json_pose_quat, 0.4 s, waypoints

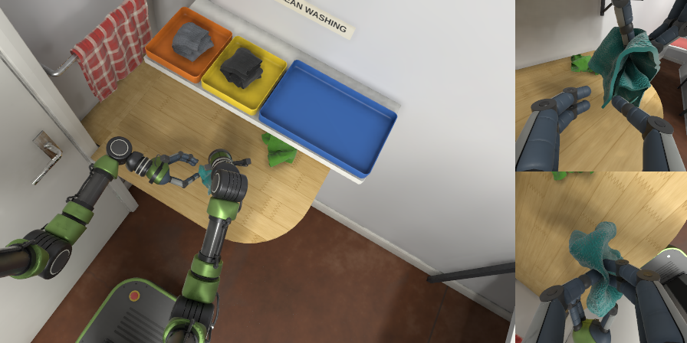R 631 -11 221, 18 15 -97, -69 -69 -24, 0, tips 0 -7 141, 12 9 145, -12 9 144. L 610 72 164, 65 -66 -37, -71 -70 0, 30, tips 0 24 145, 12 -23 147, -12 -23 147. Base. Camera 273 -217 1284, 37 9 -93, 49 -86 11
{"right": {"position": [0.631, -0.011, 0.221], "rotation": [0.106, -0.917, 0.381, -0.055], "gripper": 0.000, "thumb": [0.000, -0.007, 0.141], "index": [0.012, 0.009, 0.145], "middle": [-0.012, 0.009, 0.144]}, "left": {"position": [0.610, 0.072, 0.164], "rotation": [0.217, 0.764, -0.320, 0.517], "gripper": 0.030, "thumb": [0.000, 0.024, 0.145], "index": [0.012, -0.023, 0.147], "middle": [-0.012, -0.023, 0.147]}, "base": [0.000, 0.000, 0.000]}

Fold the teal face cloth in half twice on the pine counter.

{"right": {"position": [0.631, -0.011, 0.222], "rotation": [0.107, -0.917, 0.381, -0.055], "thumb": [0.000, 0.013, 0.130], "index": [0.012, -0.009, 0.136], "middle": [-0.012, -0.009, 0.135]}, "left": {"position": [0.614, 0.069, 0.161], "rotation": [0.217, 0.763, -0.320, 0.518]}}
